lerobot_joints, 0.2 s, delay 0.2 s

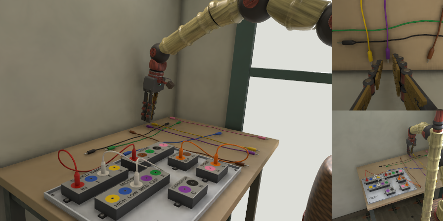R joints 0 48 14 55 2 53 -11, 849 14 53, 15 3 -99, -18 98 0, 22. Torso joints 140. Camera 107 737 316, 65 -73 -22, -74 -67 6
{"j1.pos": -0.4, "j2.pos": 48.4, "j3.pos": 13.9, "j4.pos": 55.3, "j5.pos": 1.9, "j6.pos": 53.4, "j7.pos": -10.9, "grip.pos": 17, "t1.pos": 139.5}

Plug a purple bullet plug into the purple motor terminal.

{"j1.pos": -0.5, "j2.pos": 48.8, "j3.pos": 13.7, "j4.pos": 55.0, "j5.pos": 1.6, "j6.pos": 54.3, "j7.pos": -10.6, "grip.pos": 17, "t1.pos": 139.5}
